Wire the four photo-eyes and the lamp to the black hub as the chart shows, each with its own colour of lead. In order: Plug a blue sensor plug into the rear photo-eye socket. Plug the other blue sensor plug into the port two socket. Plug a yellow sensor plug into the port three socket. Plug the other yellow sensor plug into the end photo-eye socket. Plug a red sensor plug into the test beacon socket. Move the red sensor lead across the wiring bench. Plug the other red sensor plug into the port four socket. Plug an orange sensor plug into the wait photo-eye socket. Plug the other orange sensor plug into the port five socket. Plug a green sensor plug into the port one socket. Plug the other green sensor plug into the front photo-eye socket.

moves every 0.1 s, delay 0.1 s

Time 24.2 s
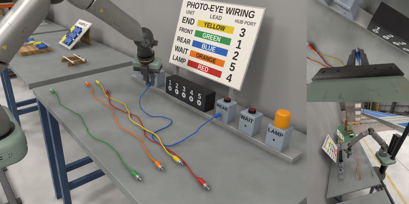C525 R502617540512594532593500464014e427514483

R521503488499518500500e500505511
R522504489499517500500e501507512
R522506492500517500500
R521508493500518500500
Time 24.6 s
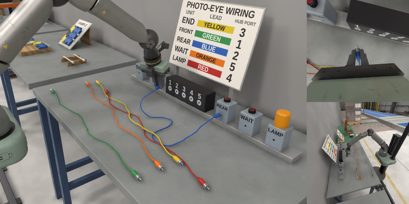C525 R512618534520594527580500440014e428517487

R521512500500517499500
R518517506500514499500
R514516507500511500500
R510511506500508500500
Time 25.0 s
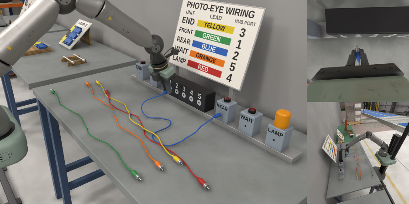C525 R520625535526594522563500422014e431523493

R505505503
hold
hold
R500500500
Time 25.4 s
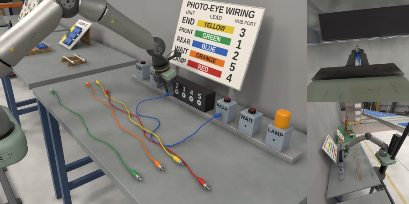C525 R522627536528594520559500419014e432527497

hold
hold
hold
hold
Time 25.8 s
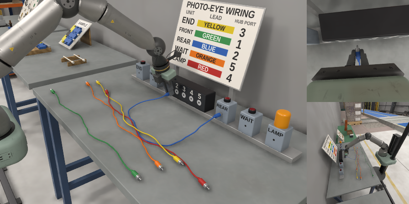C525 R522627536528594520559500419014e432527497

R500500500500501500500
R502500502
R505501504
R508501505
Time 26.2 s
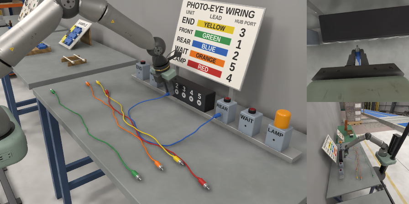C525 R523627537528594520558500419014e433527497

R509500506
R508500506
R507500506
R507500507
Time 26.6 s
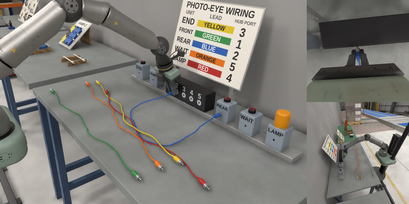C525 R526627539527594520558500419014e435531498

R507500507
R507500506
R504500504
hold
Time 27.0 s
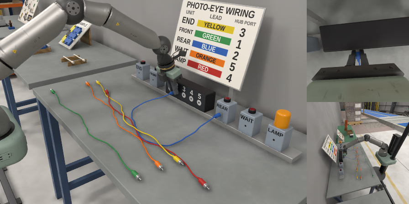C525 R527627539527594519558500419014e436533499

hold
R502500502
R500501500
R499501500
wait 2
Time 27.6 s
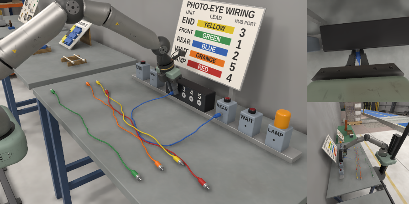C525 R527627539528594520558500419014e435532499

R499500500500500500513
hold
hold
hold
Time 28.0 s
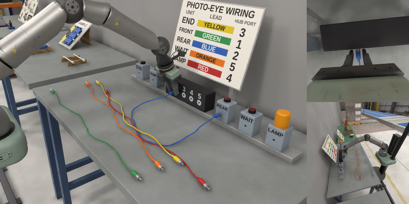C525 R527627539528594520558500419027e435532499

R500496499500502500500
R498490497500506500500
R495483493500510500500
R494479488500514501500
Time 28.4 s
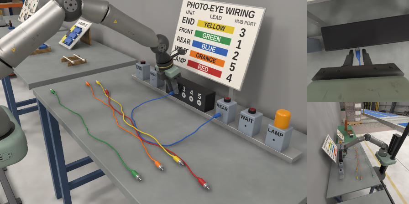C525 R526624538529594518553500415027e434530499

R495480479500517501500
R496486469500519500500
R498491460500519500500
R499494456499518500500
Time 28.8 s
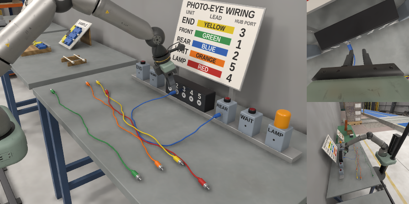C525 R524616527533594510528501404027e427523499

R500496452499519500500
R500498451500519500500
R500499449500519500500
R500500448500519500500e499497496
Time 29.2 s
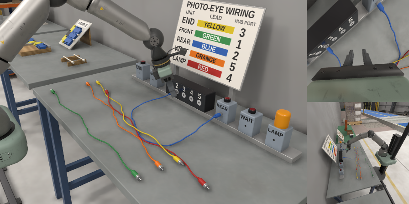C525 R524615506535594500500501400027e424518496

R501501447500518500500e502499496
R501501446499518501500
R500501446499519501500
R500503447500519500500
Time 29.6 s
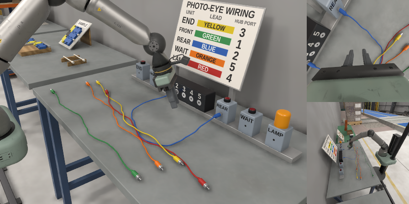C525 R524615481533594490471500404027e424517494

R500504448500519500500
R499504448500519500500
R499506450499518500500
R500508451499518500500
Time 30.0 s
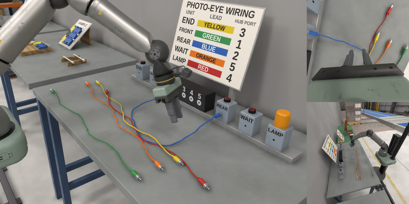C525 R523617458528594481444501417027e428518490

R500514455500518500500
R499521461500517500500
R498524471500514500500
R499521482500511500500
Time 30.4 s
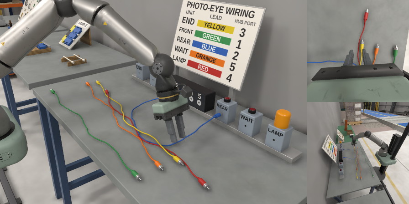C525 R522624439522594474424500435027e436524487

R499514490499507500500
hold
R500501500
hold
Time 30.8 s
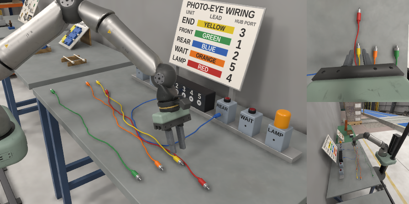C525 R522629436520594472419500442027e440529487

hold
R500501500503501501500
R501502499505502503500
R501505497507503505500
R501510498508504506500
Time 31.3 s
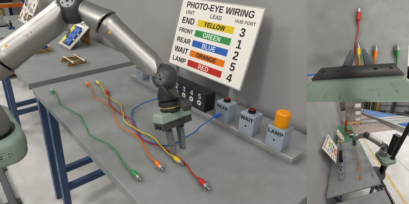C525 R522630435517595475418500443027e441530485

R501515497505503504500
R501518498
R501515499501500500500
R501510498
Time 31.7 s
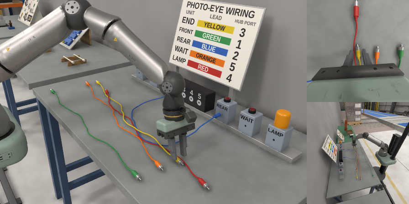C525 R523636434511598482416500446027e445534480

R500505499
hold
hold
R500500501500500500473
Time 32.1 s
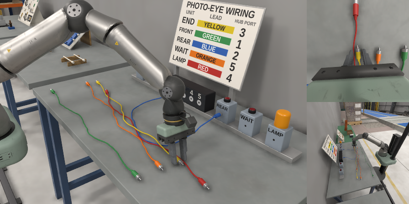C525 R523638434511598483416500446027e446535479

hold
hold
hold
hold
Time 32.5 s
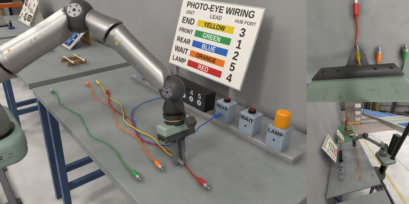C525 R523638434511598483416500446014e446535479

hold
hold
hold
hold
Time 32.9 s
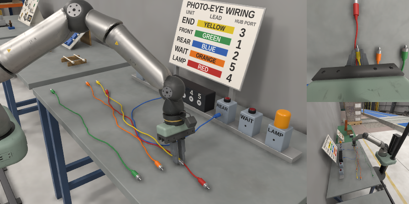C525 R523638434511598483416500446014e446535479

hold
hold
hold
hold
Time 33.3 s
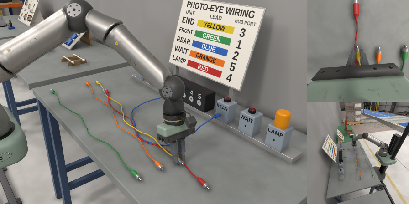C525 R523638434511598483416500446014e446535479

hold
hold
R500490500500496500500
R501478500500492500500
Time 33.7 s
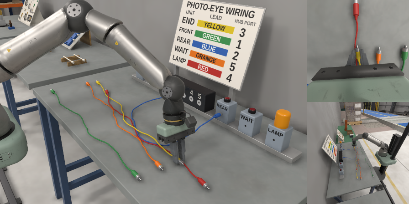C525 R523638434511598483416500446014e446535479

R500468502500488500500
R501464507500485500500e485478498
R500469516500483500500
R500478526500483500500
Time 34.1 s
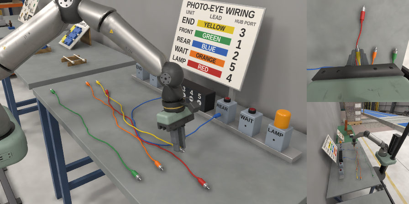C525 R523626435514598485427500432014e441527477

R499486533500483500500
R499490537500482501500
R499493540500482501500
R499495542500482500500
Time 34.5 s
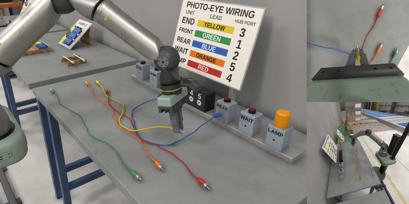C525 R523618449518598489448500415014e435520480

R498497543500482500500
R498498544500482500500
R498499545501483500500
R498500546501483500500
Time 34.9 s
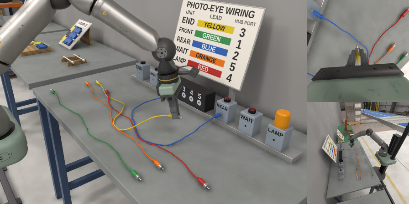C525 R522616469520598494474500403014e431518484

R499500546500482500500
R499500546500482500500
R499502545500482500500
R499502545501482500500
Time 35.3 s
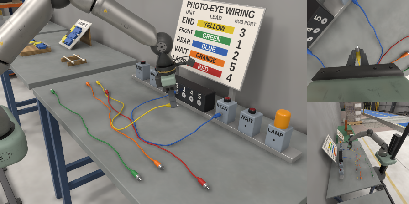C525 R522616489520598500501500400014e429518488

R499503545501482500500e501508512
R500503544500483500500e502510513
R502505542500483500500e505512510
R505508539500482499500
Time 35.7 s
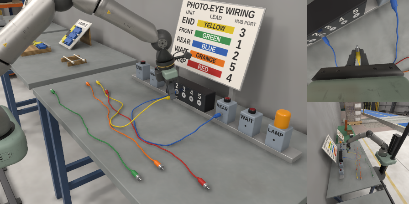C525 R522618509519598506529500404014e430521493

R509513533501483500500
R512517525501485500500
R513516516500488500500
R510512510500492500500
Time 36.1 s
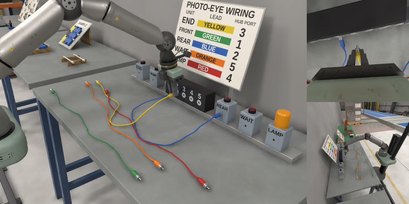C525 R526623524517598511553500415014e436530495

R506507504
hold
hold
hold
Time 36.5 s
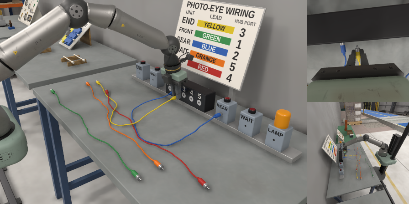C525 R529627527516598512559500419014e439535495

hold
hold
hold
hold
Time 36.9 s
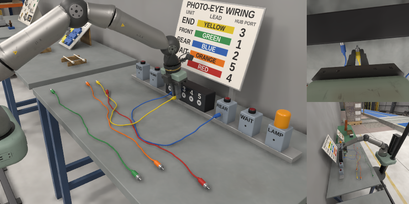C525 R529627527516598512558500419014e439535495

hold
hold
hold
R503500503
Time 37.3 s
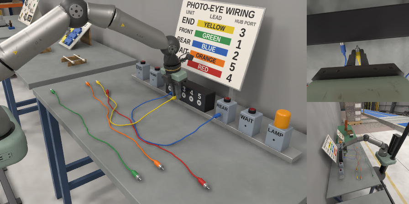C525 R529627527516598512558500419014e439535495

R506499505
R508500506
R508500505
R508500505
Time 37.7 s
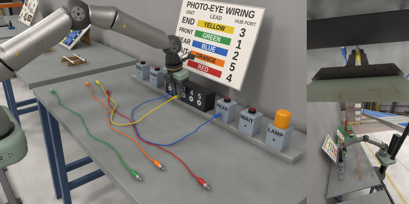C525 R531626529516598512558500419014e441538496

R507499507
R507500506
R507500506
hold
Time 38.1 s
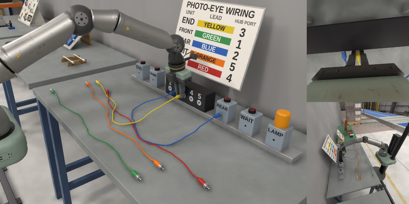C525 R533626529515598511558500419014e443542497

hold
hold
hold
hold
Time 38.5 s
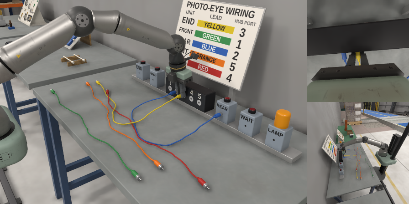C525 R534627530515598511558500419014e443542497

hold
R501500502
R499500500
R498500499
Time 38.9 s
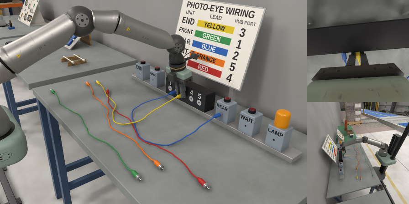C525 R534627530516598512558500419014e443542497

hold
hold
R498500499500500500513
hold
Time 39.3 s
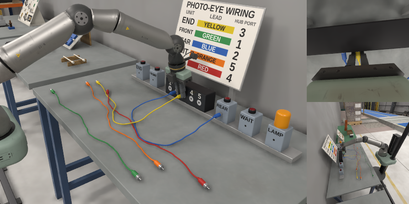C525 R534627530517598512558500419014e442541496

hold
hold
R500499500500499500500
R499493499500496500500
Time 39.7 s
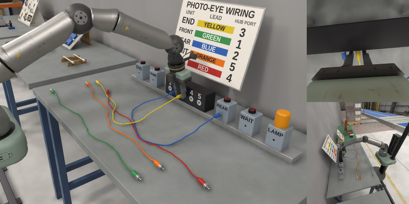C525 R533627530517598512558500419027e442540496

R497485499500492500500
R492479502501488499500
R485478506501485499500
R474482514501483499500
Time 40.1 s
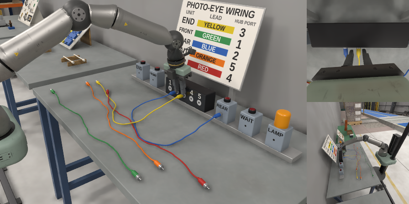C525 R532621530516598515567500426027e440536494

R464488522501482499500
R457492528501482499500
R456495529501483499500
R456498530502484500500
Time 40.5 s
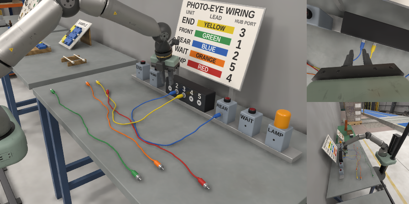C525 R517615539513597521585500447027e432524493

R456499530502484500500
R456500530501485500500
R456500531501486500500
R456500531501485500500e484491508
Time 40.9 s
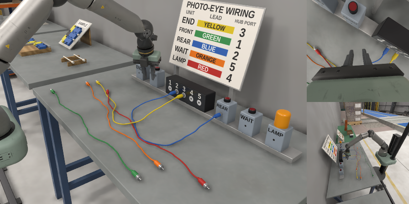C525 R497614553508596526595500469027e424517495

R457501529501485500500e485493508
R456501530502486500500e487495507
R456502530502486500500
R456502530501486501500
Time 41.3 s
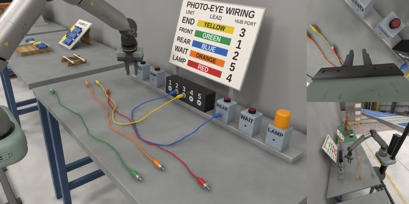C525 R478614567503596529600500492027e417514498

R456503530501485501500
R456505530502485500500
R457505529502485500500
R457507530501485501500
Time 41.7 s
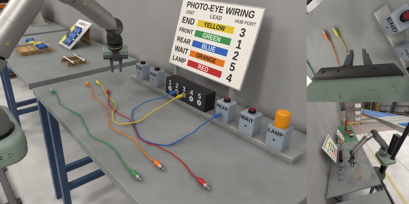C525 R458616580496595531599500514027e413513502

R458511529501485501500
R462518525502485500500
R470523519502486500500
R479523512501489501500
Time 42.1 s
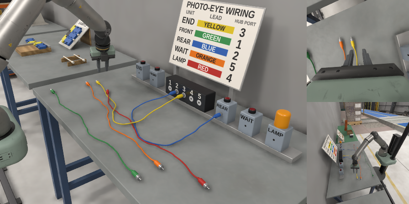C525 R440621593488594531593500537027e411517508

R487517508501493501500
R494509504
hold
R501500500500500500500
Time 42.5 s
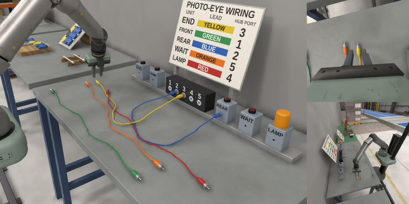C525 R433629597484594530588500548027e413522512

hold
R500501500
R499505500
R499511501500499500500
R498516503
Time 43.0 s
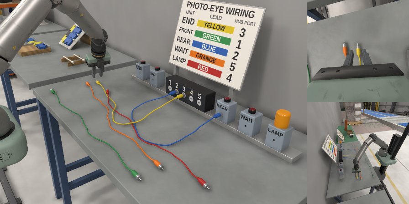C525 R433630597484594530588500548027e414522512

R498518503500499500500
R498516502
R499512502
hold
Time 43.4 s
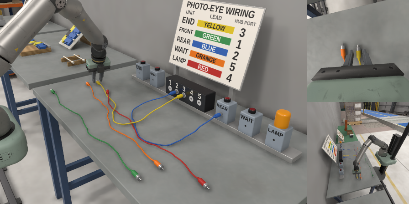C525 R433637599483594530587500549027e415527515

R500501500
R500500499500499500473
hold
R500500500500500500500
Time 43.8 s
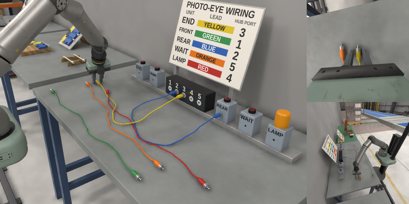C525 R432639599483594530587500550025e416527515

hold
hold
hold
hold
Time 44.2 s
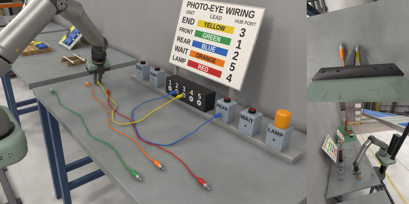C525 R433639599483594530587500550014e416528515

hold
hold
hold
hold
